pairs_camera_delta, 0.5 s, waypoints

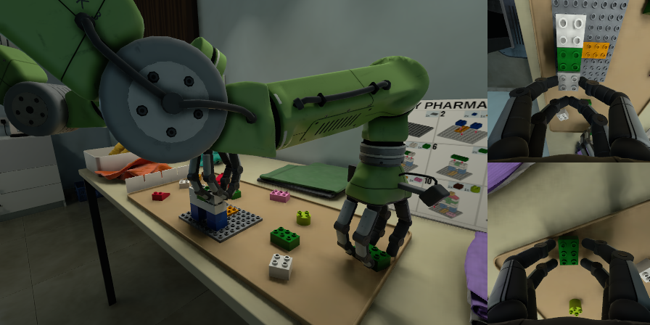R 214 144 400, 3 97 24, -90 13 -41, 39, tips 18 -27 147, 18 28 147, -18 27 146, -18 -27 147. L -47 61 490, 13 98 14, 71 -19 68, 24, tips 18 20 145, 18 -21 146, -18 -4 146, -18 5 146. Base. Camera 1031, -3 -97 -24

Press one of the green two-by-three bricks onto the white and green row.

R: position x=+0 y=+2 z=+1 rotation rx=+0.0 ry=+0.0 rz=+0.1 grip=-25 thumb thumb_x=+1 thumb_y=+4 thumb_z=+0 index index_x=+0 index_y=-9 index_z=+0 middle middle_x=+0 middle_y=-3 middle_z=+0 ring ring_x=+0 ring_y=+5 ring_z=+0 | L: position x=-1 y=+3 z=-1 grip=-15 thumb thumb_x=+0 thumb_y=-33 thumb_z=-18 index index_x=+0 index_y=+47 index_z=-30 middle middle_x=+0 middle_y=+44 middle_z=-39 ring ring_x=+0 ring_y=-41 ring_z=-36 | base forward=+0 left=+0 turn_left=+0.0
